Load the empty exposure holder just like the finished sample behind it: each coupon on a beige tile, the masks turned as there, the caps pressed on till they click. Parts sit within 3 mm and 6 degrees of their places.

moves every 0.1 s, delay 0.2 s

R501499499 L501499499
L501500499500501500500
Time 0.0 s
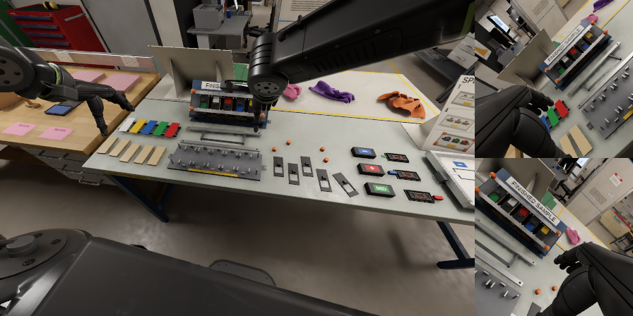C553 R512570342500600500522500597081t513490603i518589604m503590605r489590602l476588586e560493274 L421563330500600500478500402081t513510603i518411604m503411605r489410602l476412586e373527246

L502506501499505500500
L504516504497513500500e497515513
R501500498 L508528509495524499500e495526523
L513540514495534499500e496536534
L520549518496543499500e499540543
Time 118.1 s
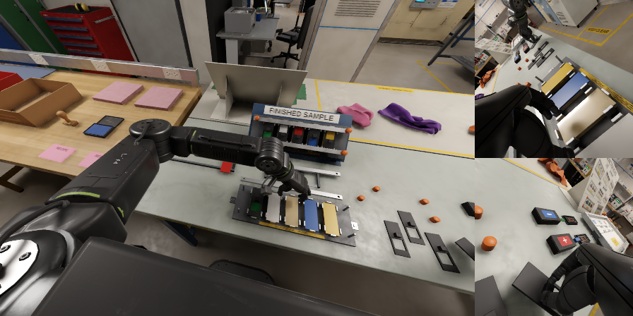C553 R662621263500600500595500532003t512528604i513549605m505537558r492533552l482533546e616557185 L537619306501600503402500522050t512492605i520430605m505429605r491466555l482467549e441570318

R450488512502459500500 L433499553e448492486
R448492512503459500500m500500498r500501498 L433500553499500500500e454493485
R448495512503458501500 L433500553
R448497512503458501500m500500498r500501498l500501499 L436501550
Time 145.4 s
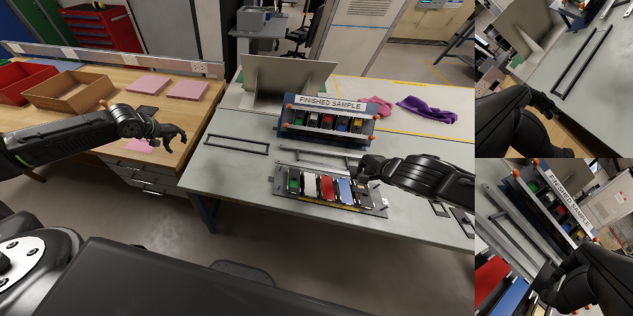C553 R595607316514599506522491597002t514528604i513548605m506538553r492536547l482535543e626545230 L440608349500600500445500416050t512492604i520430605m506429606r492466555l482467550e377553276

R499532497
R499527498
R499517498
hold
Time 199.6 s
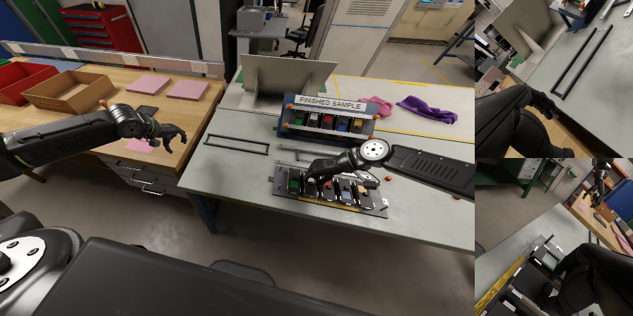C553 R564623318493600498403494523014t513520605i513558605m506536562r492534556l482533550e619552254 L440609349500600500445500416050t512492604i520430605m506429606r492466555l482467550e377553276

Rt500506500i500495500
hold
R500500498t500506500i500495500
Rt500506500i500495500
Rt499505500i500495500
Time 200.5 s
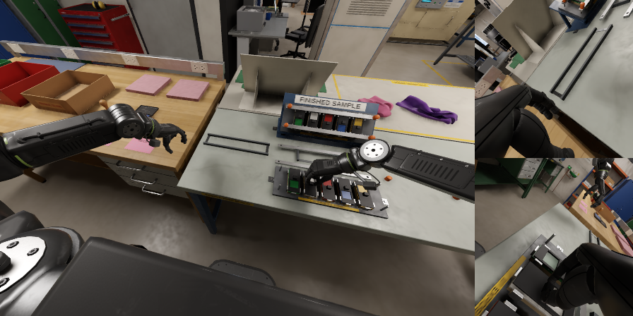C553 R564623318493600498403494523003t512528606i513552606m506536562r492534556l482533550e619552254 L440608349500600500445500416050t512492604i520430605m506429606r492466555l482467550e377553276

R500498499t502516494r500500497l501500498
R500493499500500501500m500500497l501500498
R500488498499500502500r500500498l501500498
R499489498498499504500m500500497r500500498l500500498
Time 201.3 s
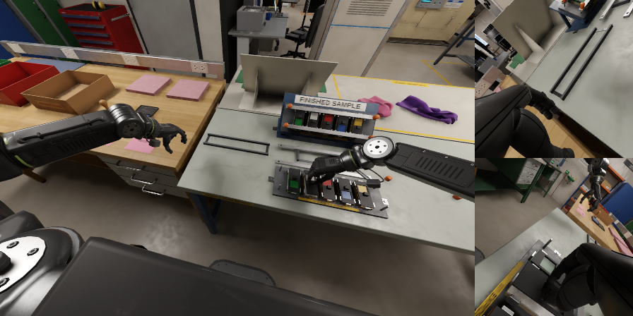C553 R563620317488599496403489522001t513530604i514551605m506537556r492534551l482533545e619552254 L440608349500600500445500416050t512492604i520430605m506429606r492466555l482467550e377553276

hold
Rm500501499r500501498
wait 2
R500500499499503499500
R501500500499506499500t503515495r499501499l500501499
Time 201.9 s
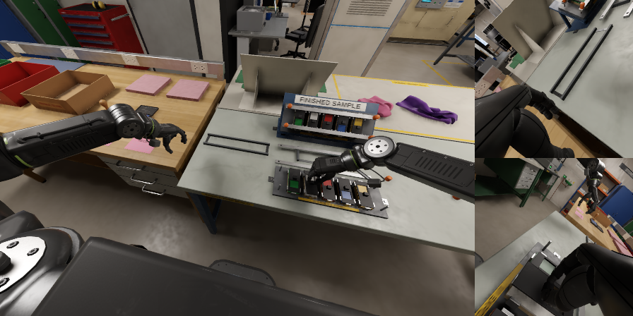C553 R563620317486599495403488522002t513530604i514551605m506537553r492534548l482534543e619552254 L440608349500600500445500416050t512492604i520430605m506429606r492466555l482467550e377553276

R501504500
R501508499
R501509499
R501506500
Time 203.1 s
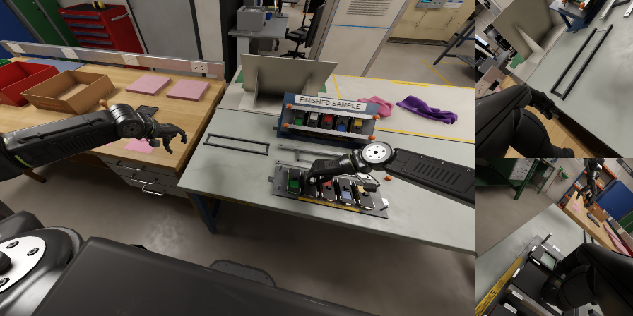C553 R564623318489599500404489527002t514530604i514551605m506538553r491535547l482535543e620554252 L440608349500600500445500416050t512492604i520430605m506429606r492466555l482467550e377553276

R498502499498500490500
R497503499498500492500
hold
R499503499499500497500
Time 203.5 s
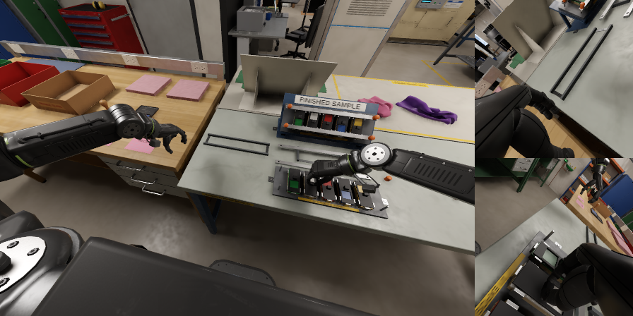C553 R564623318497600501404497528002t514530605i514551605m506538553r491535547l482535543e619551254 L440609349500600500445500416050t512492604i520430605m506429606r492466555l482467550e377553276

hold
hold
hold
R500498499
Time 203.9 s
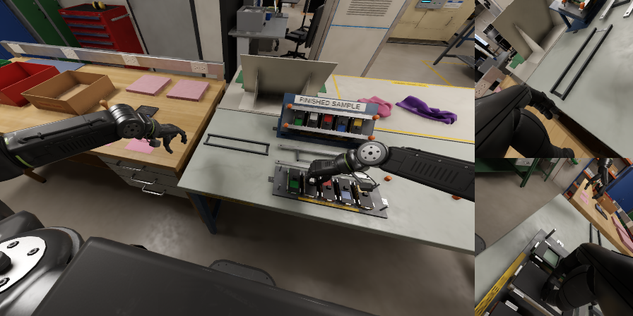C553 R564623318501600500404501528002t513529605i514550605m506538553r491535547l482535543e619550255 L440609349500600500445500416050t512492604i520430605m506429606r492466555l482467550e377553276

R500494498500500501500
R499491498498499504500
R499490498495497507500e499499503
R499491498493497508500e497501506
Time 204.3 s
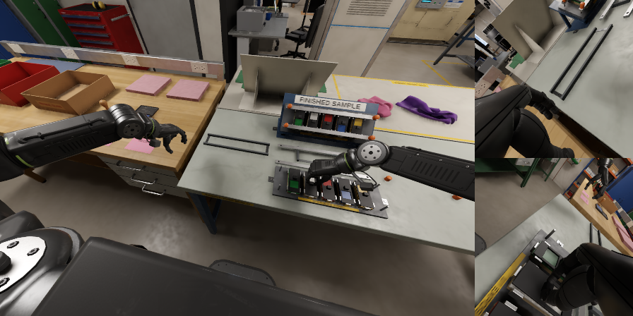C553 R564622318500600499404500528002t514529605i514551605m506538553r491535547l482535543e619550254 L440609349500600500445500416050t512492604i520430605m506429606r492466555l482467550e377553276

R499494498493497507500
R499496499
R500498499498498503500
hold
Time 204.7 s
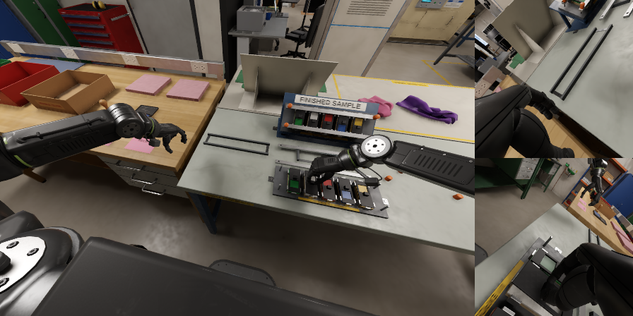C553 R563620317492599492403495525002t514529605i514551605m506538553r491535547l482535543e618550255 L440608349500600500445500416050t512492604i520430605m506429606r492466555l482467550e377553276

hold
R500499499500500500500
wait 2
R499505499
R499509500501499499500
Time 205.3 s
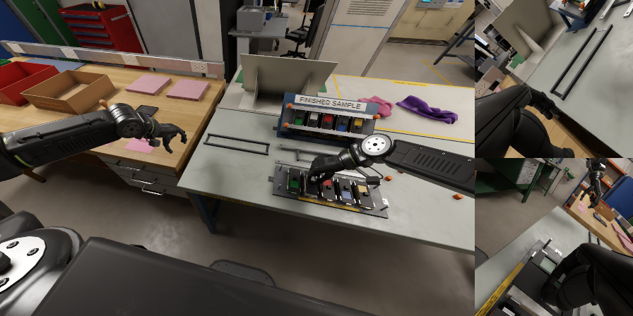C553 R563619317491599491403494524002t514529605i514551605m506538553r491535547l482535543e618550256 L440608349500600500445500416050t512492604i520430605m506429606r492466555l482467550e377553276

R499510500
R500506501
R501503502501500499500
R501501503502500499500
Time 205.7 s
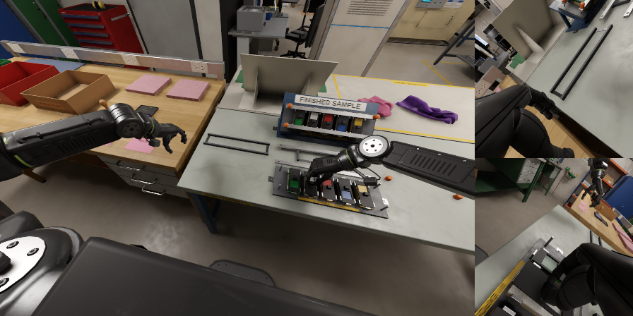C553 R563622318492599492403494523002t514529605i514551605m506538553r491535547l482535543e618551256 L440608349500600500445500416050t512492604i520430605m506429606r492466555l482467550e377553276

R501502501505501498500
R501502499508501498500
R503501497508501498500
R504502497505501498500
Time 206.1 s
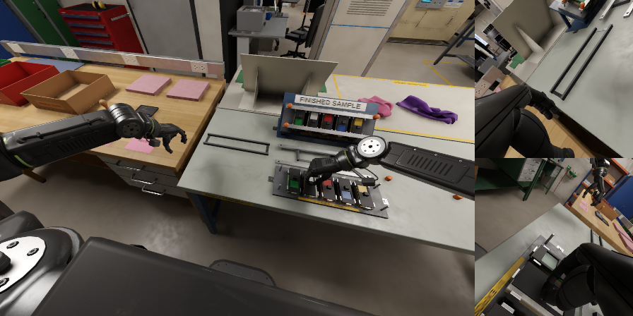C553 R563623319493600495403495524002t514529605i514551605m506538553r491535547l482535543e618551256 L440608349500600500445500416050t512492604i520430605m506429606r492466555l482467550e377553276

R503502498501501494500
R501503498499500491500
R499504499498500490500
R498504499498500491500
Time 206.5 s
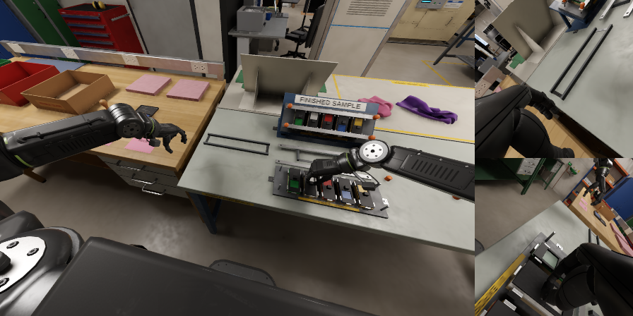C553 R564623319497600500403497524002t514530605i514551605m506538553r491535547l482535543e619550255 L440608349500600500445500416050t512492604i520430605m506429606r492466555l482467550e377553276

hold
hold
hold
hold
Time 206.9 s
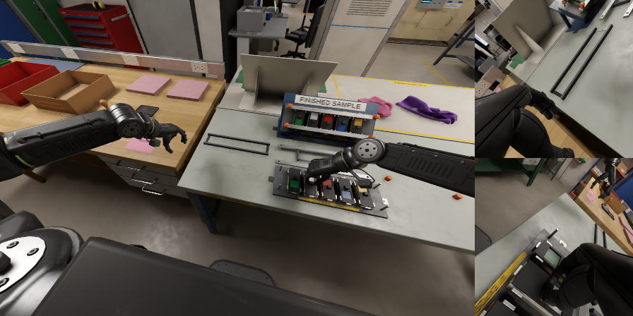C553 R564623319506600499403506524003t514528605i514550605m506538553r491535547l482535543e618548257 L441608350501600500445500416050t512492604i520430605m506429606r492466555l482467550e377553276

hold
R500499498
R500494499500500500500
R500492498498500503500
R499491498496500506500t503517494i501487496r500501499
R499492497495500508500
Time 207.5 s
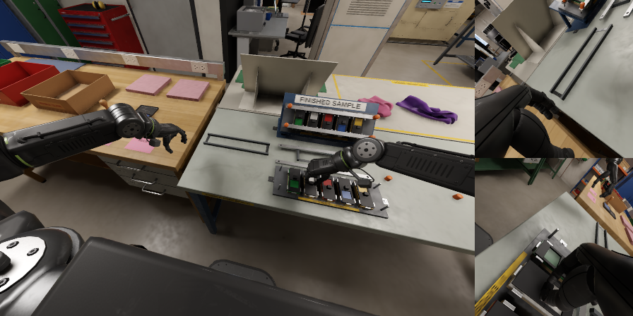C553 R563622318506600498403506524003t514529605i514550605m506538553r491535547l482535543e618548257 L440608349500600500445500416050t512492604i520430605m506429606r492466555l482467550e377553276

R500494497495500508500e500502501
R500496498t501514494i503485494e499500502
R500498499498500503500e499501501
Re499501502
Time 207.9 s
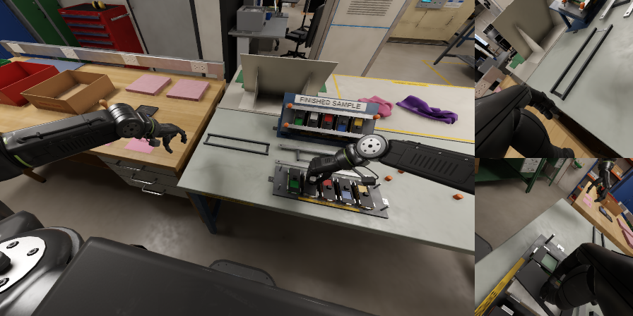C553 R563620318498600493403500524002t516530605i513552606m506538553r491536547l482535542e618548256 L440608349500600500445500416050t512492604i520430605m506429606r492466555l482467550e377553276

hold
hold
hold
R500499499501496500500t499514495
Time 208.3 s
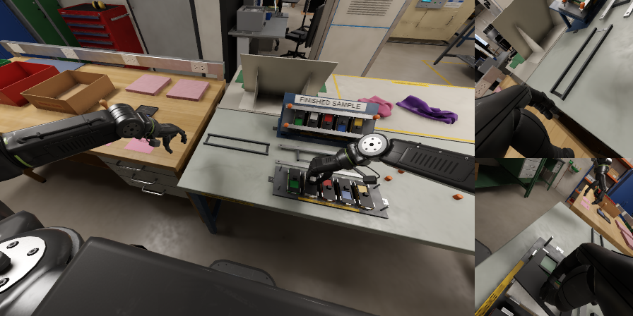C553 R563620318497600492403499524002t516530604i514551605m506538553r491536547l482535542e618549257 L440609349500600500445500416050t512492604i520430605m506429606r492466555l482467550e377553276

R501499499501491500500
R501499499501488500500
R501501498501487500500
R500504499
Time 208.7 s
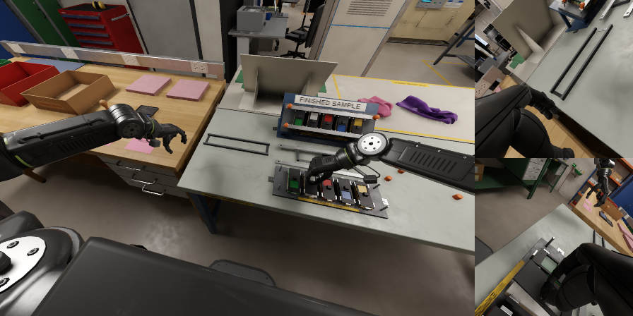C553 R563620318497600492402499519002t515530604i514551605m506538553r491536547l482535542e618549257 L440609349500600500445500416050t512492604i520430605m506429606r492466555l482467550e377553276

R500508499501495500500
R500508500
R500506500
R501503502
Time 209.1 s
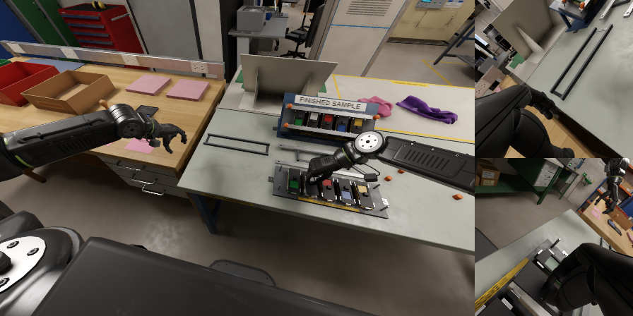C553 R563622318498600493400498510002t514530604i514551605m506538553r491536547l482535542e616551259 L440609349500600500445500416050t512492604i520430605m506429606r492466555l482467550e377553276

R501501502502500499500
R501501501505500499500
R501502499508501498500
R503502497508501498500
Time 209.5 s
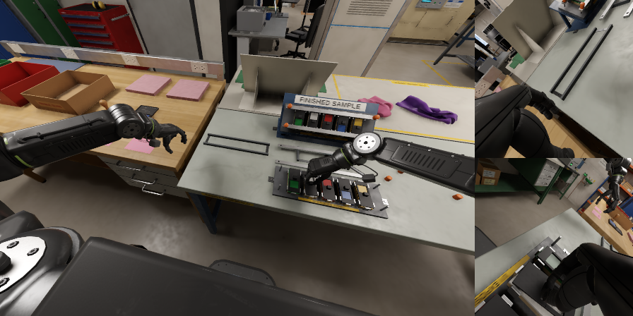C553 R563623319498600495400499509002t514530604i514551605m506538553r491536547l482535542e616552259 L440609349500600500445500416050t512492604i520430605m506429606r492466555l482467550e377553276

R504502496505501497500
R503503497502500494500
R501504498499500491500e496489510
R499505499498500490500e493489513
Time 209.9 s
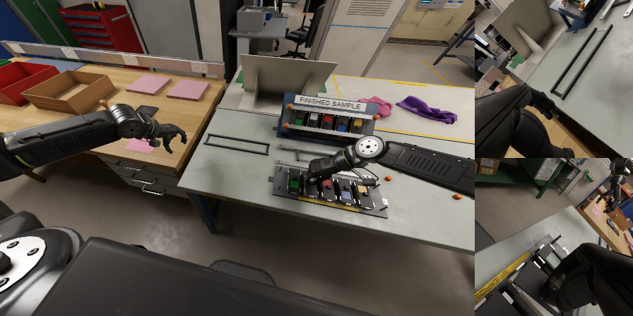C553 R564623319501600501401501510002t514530604i514551605m506538553r491536547l482535542e618551257 L440609349501600500445500416050t512492604i520430605m506429606r492466555l482467550e377553276

R498505499498500491500
hold
hold
hold
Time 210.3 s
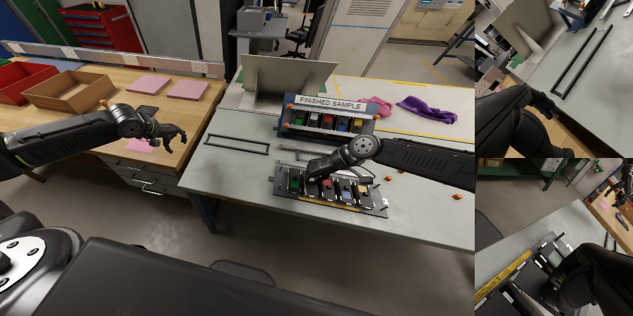C553 R564623319511599500401511510002t514529604i514550605m506538553r491536547l482535542e616547261 L441608350501600500445500416050t512492604i520430605m506429606r492466555l482467550e377553276

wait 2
R501504498499500500500t501508498i501493498
Rt500501500i500500501
Rt500499500i500501500
Rt500499500i500502500
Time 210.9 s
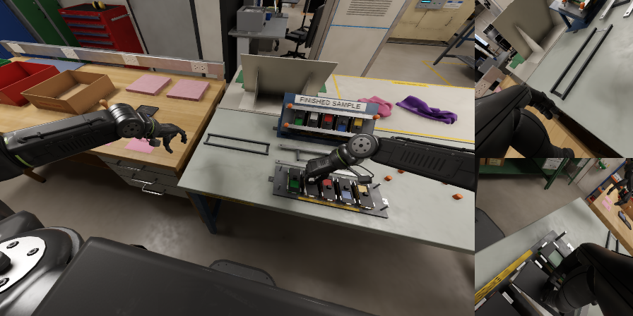C553 R564623319511599500401511510003t514528604i514550605m506538553r491536547l482535542e616547261 L441608350501600500445500416050t512492604i520430605m506429606r492466555l482467550e377553276

Rt500499500i500503500
Rt500498500i500505501
Rt499494500i499509501m500499503r500499503l500499501
R501502498t499492500i498510501m500500505l500499504
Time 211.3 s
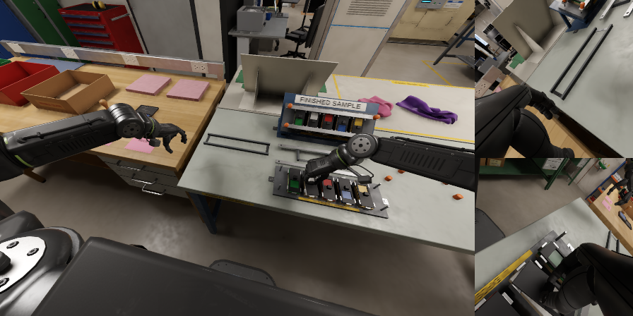C553 R563623319511599499401511510005t514526605i514551604m506538553r491536547l482535542e616547261 L441608349501600500445500416050t512492604i520430605m506429606r492466555l482467550e377553276

R501497498t499492500i498512501m500500505r500498506
R501490499t499493500i498512502m499500505r500499503l501499505
R501481498502500502500t500499500i498510501m499499504
R500474498503500505500t500502500i499500500m500499503r500500502l501499503
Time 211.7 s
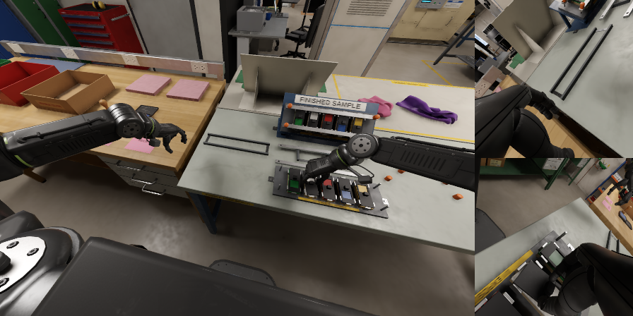C553 R563622318511599499401512510018t512519604i512561605m506537559r491534552l482533547e616547260 L440608349500600500445500416050t512492604i520430605m506429606r492466555l482467550e377553276

R500475497505500507500i500495500m500500502
R501480497505500508500i501494500
R501488498r500500502
hold
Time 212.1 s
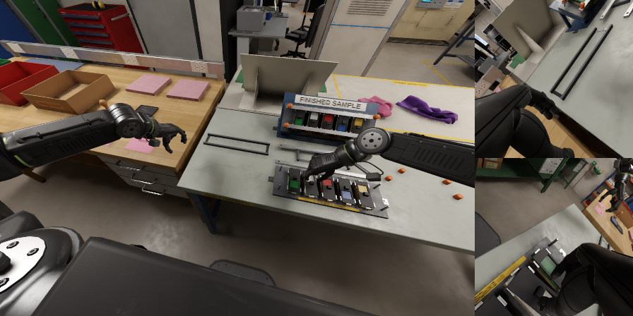C553 R563615318507600502401506510016t513520604i512561606m505536562r492534554l482532549e618545257 L440608349501600500445500416050t512492604i520430605m506429606r492466555l482467550e377553276

hold
Ri500499500
hold
hold
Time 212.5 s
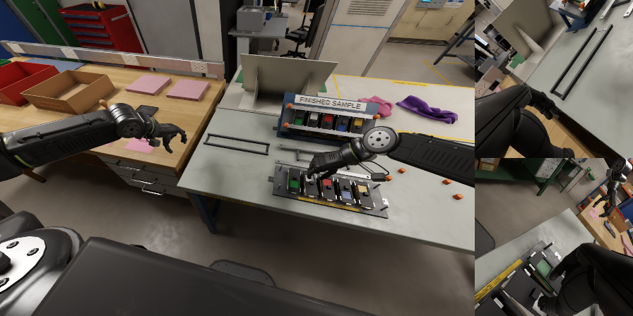C553 R563613318503600505401502510014t513520604i513558606m505537562r492534555l482532550e619546254 L440608349500600500445500416050t512492604i520430605m506429606r492466555l482467550e377553276

R500507500498501502500
R500514502496501503500
R500521502495501503500
R501522501e495509510
R500519499
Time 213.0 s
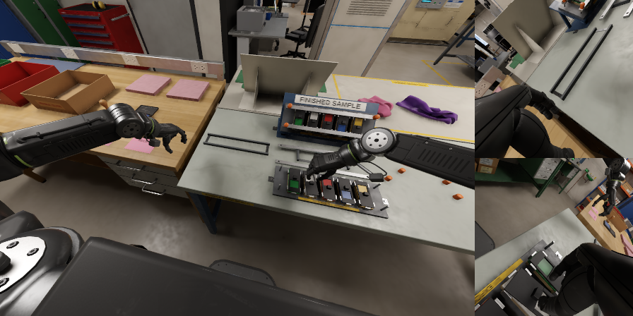C553 R563617319500600501401500511014t513520604i513558606m505537562r492534555l482532550e618548256 L440608349500600500445500416050t512492604i520430605m506429606r492466555l482467550e377553276

R500514499
R500508498
hold
hold
